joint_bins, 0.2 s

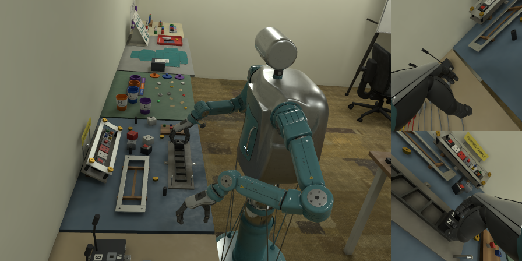R joints -3 41 -15 120 17 -65 33, 403 -293 48, 0 -1 -100, 100 0 0, 38, tips 16 20 124, 20 73 125, 4 73 125. L joints -16 66 0 129 35 -58 43, 381 359 122, 0 0 -100, -100 1 0, 73, tips 15 -3 124, 21 -91 126, 4 -91 125. Torso joints 348. Base. Camera 530 1299 1023, -11 -87 -49, -99 8 9

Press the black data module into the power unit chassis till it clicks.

127 127 127 126 127 130 128 63 128 129 128 128 127 128 128 128 128 129 128 128 128 128 128 128 193 128 128 128 128 128 128 128 128 128 128 128 128 128
